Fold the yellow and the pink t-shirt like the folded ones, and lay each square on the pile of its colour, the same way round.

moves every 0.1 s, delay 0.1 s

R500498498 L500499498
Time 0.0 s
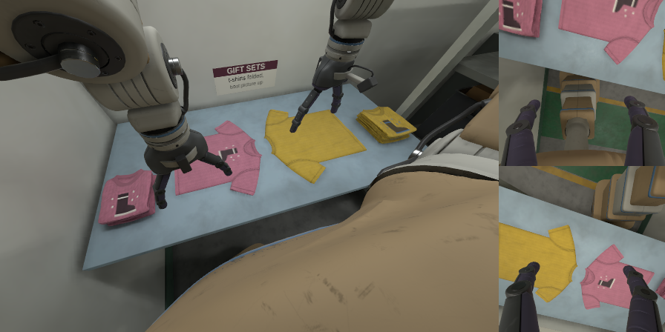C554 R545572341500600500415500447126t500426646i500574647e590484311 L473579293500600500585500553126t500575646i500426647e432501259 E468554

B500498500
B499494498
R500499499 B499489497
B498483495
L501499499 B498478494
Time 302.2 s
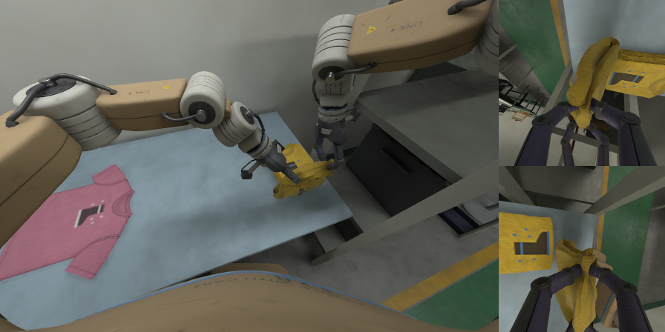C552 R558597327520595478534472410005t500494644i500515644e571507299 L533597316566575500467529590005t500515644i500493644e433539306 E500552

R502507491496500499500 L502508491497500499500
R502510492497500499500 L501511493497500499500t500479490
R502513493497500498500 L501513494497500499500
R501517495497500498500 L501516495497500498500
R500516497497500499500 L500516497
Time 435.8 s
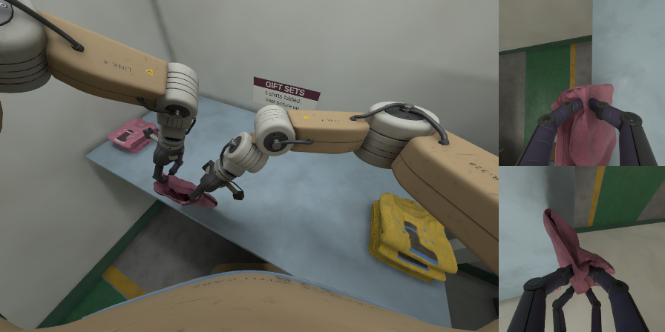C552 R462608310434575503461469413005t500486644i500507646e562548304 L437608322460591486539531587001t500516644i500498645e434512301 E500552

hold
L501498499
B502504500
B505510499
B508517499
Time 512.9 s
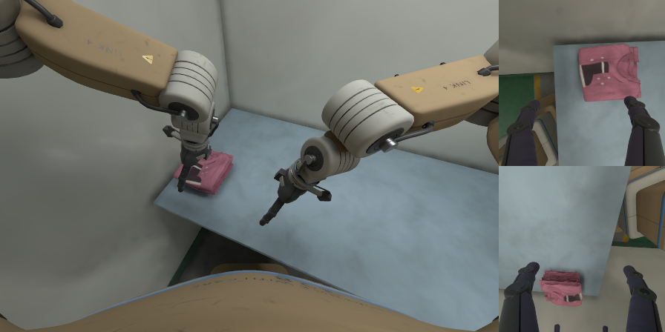C552 R518606304474595516460505408126t500425646i500574647e586524302 L460603327474595517541495591126t500574646i500426647e438506298 E500552

B449465464
B448465464
B447464463
B450466465
B455468468
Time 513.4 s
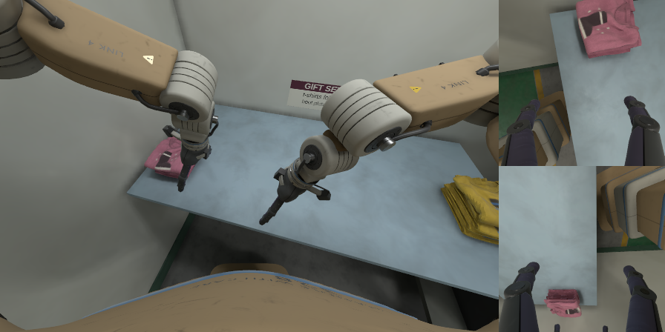C552 R517606305473595517460505408126t500425646i500574647e588525300 L460603328473595517541495591126t500574646i500426647e440507297 E500552

B462473473
B468478478
B478485484
B488491491
hold
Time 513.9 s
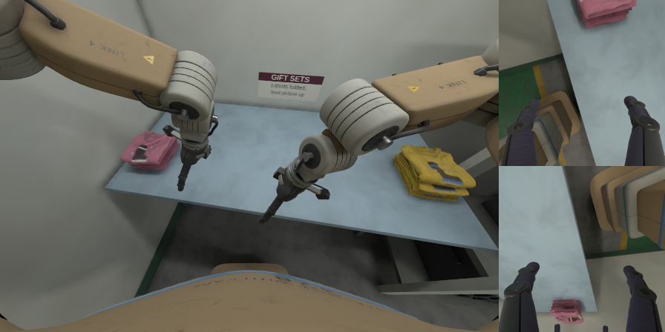C552 R517606306473595517460505408126t500425646i500574647e584525304 L459603329473595517541495591126t500574646i500426647e436507300 E500552

hold
hold
hold
hold
hold
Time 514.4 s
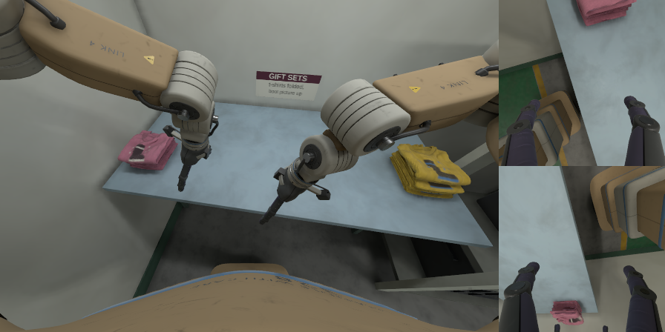C552 R517606305473595517460505408126t500425646i500574647e585525303 L460603328473595517541495591126t500574646i500426647e437507299 E500552

hold
hold
hold
hold
hold
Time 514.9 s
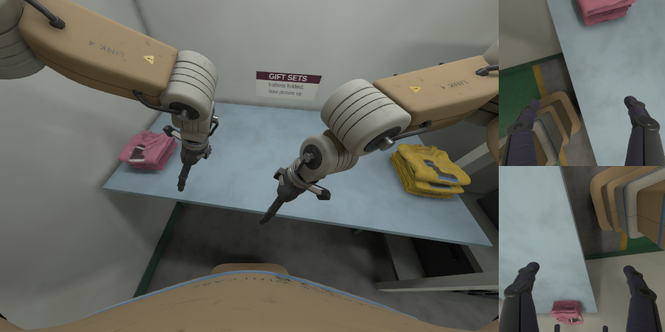C552 R517606305473595517460505408126t500425646i500574647e585525303 L460603328473595517541495591126t500574646i500426647e437507299 E500552

hold
hold
hold
hold
hold
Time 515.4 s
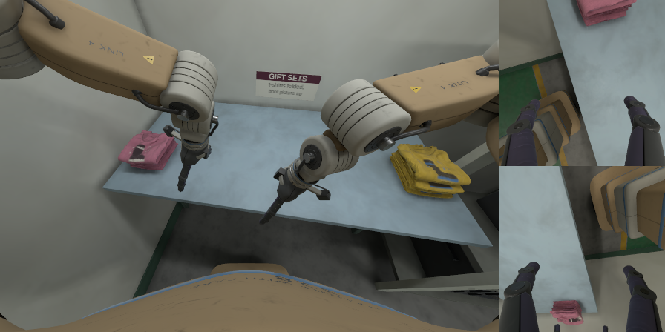C552 R517606305473595517460505408126t500425646i500574647e585525303 L460603328473595517541495591126t500574646i500426647e437507299 E500552

hold
hold
hold
hold
hold
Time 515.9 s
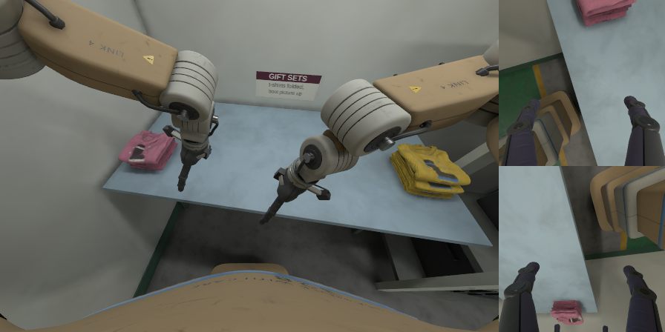C552 R517606305473595517460505408126t500425646i500574647e585525303 L460603328473595517541495591126t500574646i500426647e437507299 E500552

done
